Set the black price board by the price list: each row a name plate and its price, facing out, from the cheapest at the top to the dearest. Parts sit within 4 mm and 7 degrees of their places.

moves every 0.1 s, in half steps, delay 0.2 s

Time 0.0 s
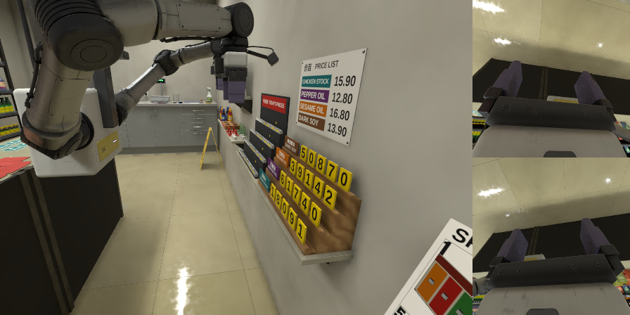C517 R498508404500600500517500402094e438477351 L483504529500600500517500402094e410473564

hold
B500495500
B500483500
B500468500
B500455500
B500447500
B500445500
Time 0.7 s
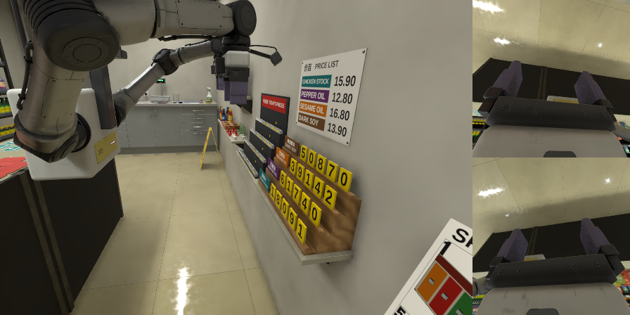C517 R500508392500600500517500401094e440477339 L485504517500600500517500402094e412473552

B500449500
B500460500
B500475500
B500491498
B500500491
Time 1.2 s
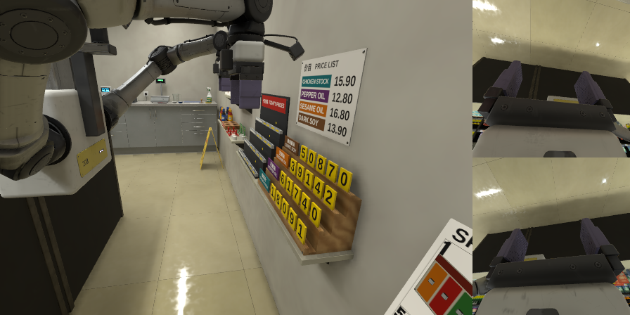C517 R505508367500600500517500401094e444477315 L489505492500600500517500402094e417473528

B500502479
B500501465
B500500452
B500499441
B500499434
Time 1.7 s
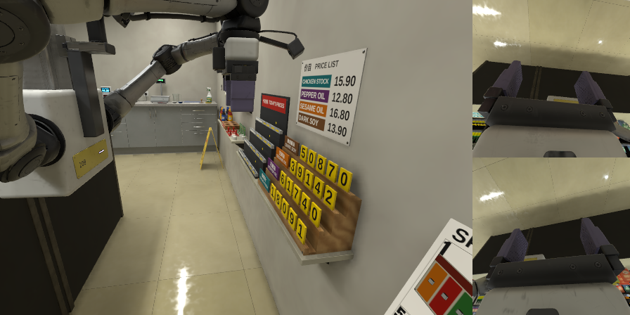C517 R499508355500600500507500400094e433477308 L496504481500600500508500400094e427473523

B500500429
B500500426
B500500426
B500500430
B500500437
